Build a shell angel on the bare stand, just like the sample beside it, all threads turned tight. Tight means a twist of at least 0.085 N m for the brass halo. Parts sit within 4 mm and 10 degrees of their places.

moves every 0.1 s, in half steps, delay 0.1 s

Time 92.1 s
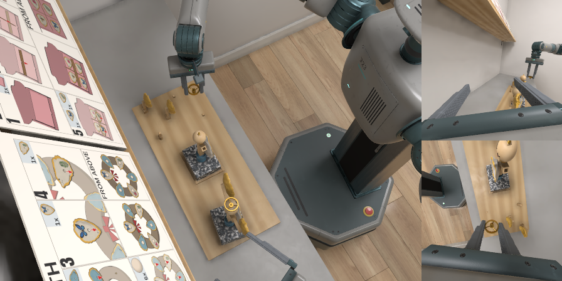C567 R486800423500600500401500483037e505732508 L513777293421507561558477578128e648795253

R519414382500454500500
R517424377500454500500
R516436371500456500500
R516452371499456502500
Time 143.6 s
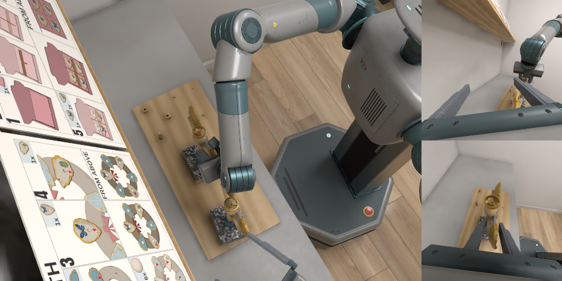C567 R498800374472577558589498545040e517708411 L513778293421507561558477578128e648795253

R522440460
R530428455500500500507
R539418463
R551408478500500500517
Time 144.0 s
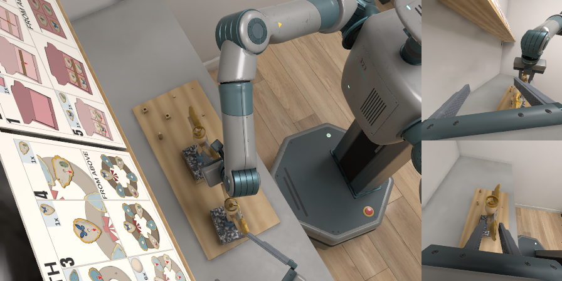C567 R500793369472577558589498545040e521706408 L513778293421507561558477578128e648795253

R564398497e555424496
R574390511500500500509e568404507
R579386519e574400511
R579392522500500500504e580400513
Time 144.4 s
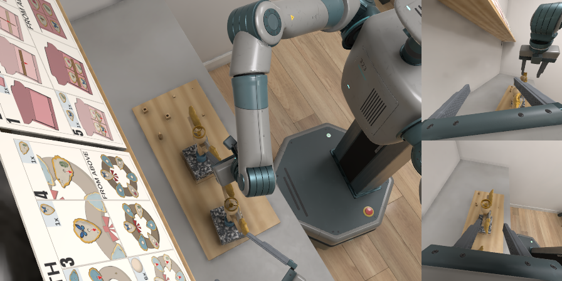C567 R508779366472577558589499545066e528695407 L513778293421507561558477578128e648795253

R566410520e570420511
R551430517
R531456511
hold
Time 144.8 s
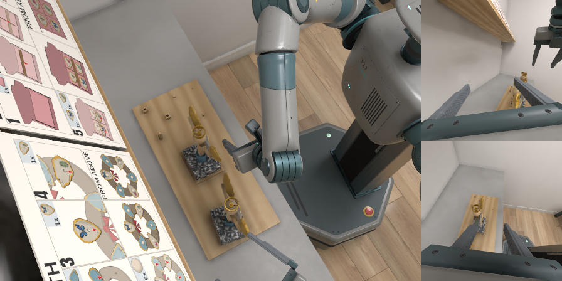C567 R519764369471577557589499546070e539681410 L513777293421507561558477578128e648795253

R507490504
hold
hold
hold
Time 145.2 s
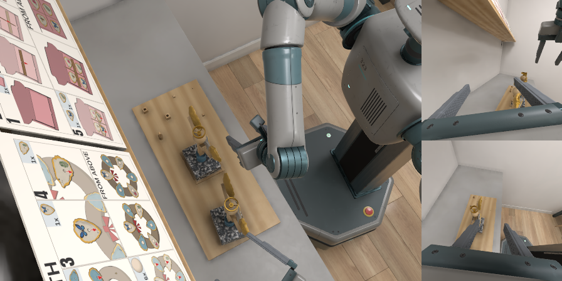C567 R521761369472577558589499545070e541679411 L513778293421507561558477578128e648795253

hold
hold
R501500506
hold
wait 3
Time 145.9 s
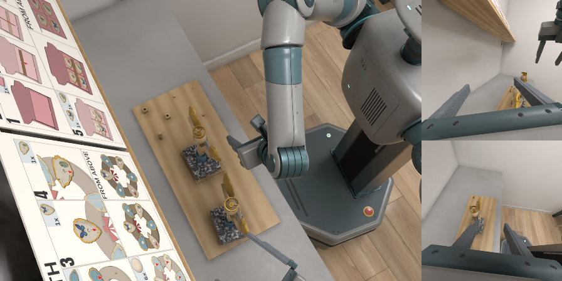C567 R521761370472577558589499545070e541679411 L513778293421507561558477578128e648795253

hold
hold
hold
hold
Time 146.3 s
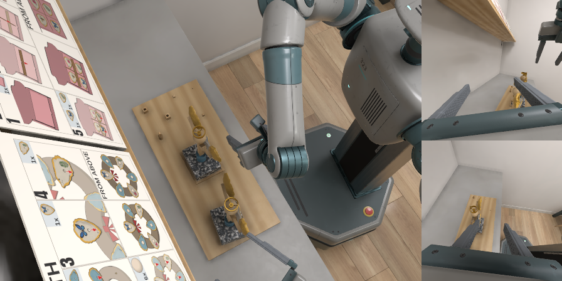C567 R521761370472577558589499545070e541679411 L513778293421507561558477578128e648795253

hold
hold
hold
hold
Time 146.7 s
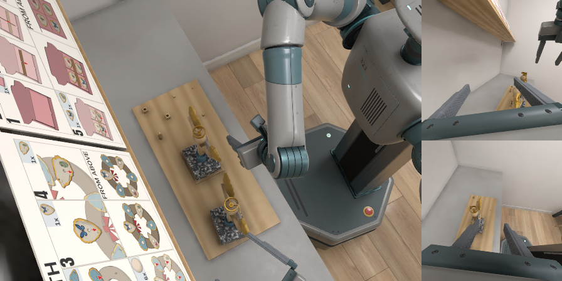C567 R521761370472577558589499545070e541679411 L513778293421507561558477578128e648795253

done
